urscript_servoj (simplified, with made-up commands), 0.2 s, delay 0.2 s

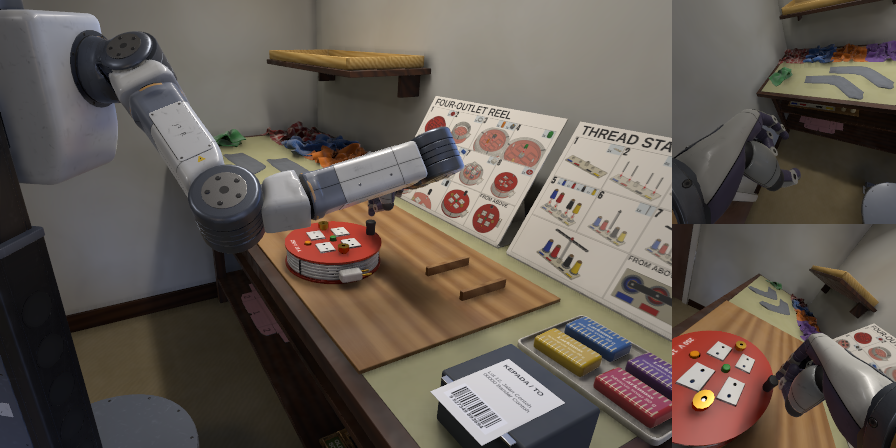R joints 130 142 -100 83 114 -97 -75, 153 -629 904, 25 23 -94, 85 42 32, 0, tips 21 45 80, 17 48 125, 6 44 75, -10 40 66, -23 38 60. L joints 71 96 -50 116 114 -68 16, 423 359 1110, -10 -36 -93, -97 23 2, 27, tips 15 -14 124, 21 -77 125, 6 -34 76, -9 -32 67, -20 -34 61. Torso joints 667. Base. Camera -666 -693 1225, 91 15 -39, 17 -99 0
right: servoj([2.2671, 2.4757, -1.7444, 1.4514, 1.9905, -1.6961, -1.3063])
right: rq_move(255)
right: set_thumb([0.021, 0.045, 0.080])
right: set_index([0.017, 0.048, 0.125])
right: set_middle([0.006, 0.044, 0.075])
right: set_ring([-0.010, 0.040, 0.066])
right: set_little([-0.023, 0.038, 0.060])
left: servoj([1.2306, 1.6744, -0.8686, 2.0222, 1.9862, -1.1916, 0.2837])
left: rq_move(183)
left: set_thumb([0.015, -0.014, 0.124])
left: set_index([0.021, -0.077, 0.125])
left: set_middle([0.006, -0.034, 0.076])
left: set_ring([-0.009, -0.032, 0.067])
left: set_little([-0.020, -0.034, 0.061])
set_torso([0.667])
set_base([0.000, 0.000, 0.0000])

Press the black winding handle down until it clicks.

right: servoj([2.0508, 2.5554, -1.8073, 1.5712, 2.1339, -1.3551, -1.2653])
right: set_thumb([0.022, 0.044, 0.081])
right: set_middle([0.006, 0.043, 0.075])
right: set_ring([-0.010, 0.040, 0.067])
right: set_little([-0.022, 0.038, 0.060])
left: servoj([1.2315, 1.6746, -0.8672, 2.0219, 1.9869, -1.1937, 0.2842])
left: rq_move(184)
left: set_middle([0.006, -0.034, 0.077])
left: set_little([-0.019, -0.034, 0.062])
set_base([0.000, 0.000, 0.0006])
